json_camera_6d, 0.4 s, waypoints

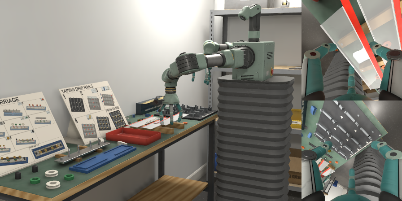R 347 -131 2695, -20 98 0, 94 20 -28, 107, tips 0 -61 147, 53 31 147, -53 31 147. L 111 107 2161, 2 99 13, -86 -5 51, 87, tips 0 57 146, 42 -26 147, -41 -25 147. Base. Camera 505, 0 -99 -16
{"right": {"position": [0.347, -0.131, 2.695], "rotation": [0.279, 0.054, 0.959, 0.939, 0.196, -0.284], "gripper": 0.107, "thumb": [0.000, -0.061, 0.147], "index": [0.053, 0.031, 0.147], "middle": [-0.053, 0.031, 0.147]}, "left": {"position": [0.111, 0.107, 2.161], "rotation": [-0.516, 0.128, -0.847, -0.856, -0.049, 0.514], "gripper": 0.087, "thumb": [0.000, 0.057, 0.146], "index": [0.042, -0.026, 0.147], "middle": [-0.041, -0.025, 0.147]}, "base": [0.000, 0.000, 0.000]}

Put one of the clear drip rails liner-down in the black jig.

{"right": {"position": [0.302, -0.139, 2.691], "rotation": [-0.191, 0.282, 0.940, 0.824, 0.566, -0.003], "gripper": 0.107, "thumb": [0.000, -0.061, 0.147], "index": [0.053, 0.031, 0.147], "middle": [-0.053, 0.031, 0.147]}, "left": {"position": [0.127, 0.031, 2.240], "rotation": [-0.206, 0.355, -0.912, -0.930, 0.218, 0.296], "gripper": 0.072, "thumb": [0.000, 0.052, 0.146], "index": [0.040, -0.022, 0.146], "middle": [-0.039, -0.022, 0.146]}, "base": [0.000, 0.000, 0.000]}
